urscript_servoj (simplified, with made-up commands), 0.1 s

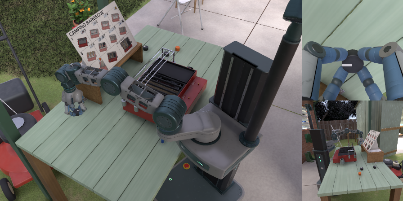R joints 30 37 66 43 -1 71 4, 416 -576 84, 0 0 -100, 34 -94 0, 30, tips 0 -25 156, 25 0 157, 0 24 157, -24 0 157. Torso joints 582. Base. Camera 731 434 1167, -44 -54 -72, -76 65 -1
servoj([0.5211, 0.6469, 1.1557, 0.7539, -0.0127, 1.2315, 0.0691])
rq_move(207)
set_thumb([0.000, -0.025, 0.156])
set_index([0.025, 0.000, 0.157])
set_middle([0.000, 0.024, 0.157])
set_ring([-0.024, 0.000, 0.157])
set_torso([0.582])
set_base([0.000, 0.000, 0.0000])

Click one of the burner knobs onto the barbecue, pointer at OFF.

servoj([0.3696, 0.7866, 0.9921, 0.9405, -0.0109, 1.2093, -0.1478])
rq_move(231)
set_thumb([0.000, 0.005, 0.137])
set_index([-0.020, 0.000, 0.122])
set_middle([0.000, -0.023, 0.120])
set_ring([0.022, 0.000, 0.120])
set_base([0.000, 0.000, 0.0002])
